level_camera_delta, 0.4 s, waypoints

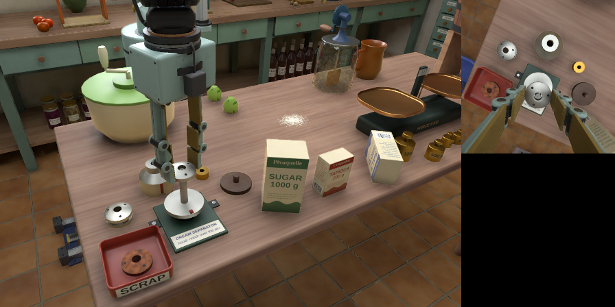R -90 412 554, -1 100 1, 69 0 72, 56. Camera 555, 1 57 82, 100 -2 0

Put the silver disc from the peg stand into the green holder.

R500541500500500500490
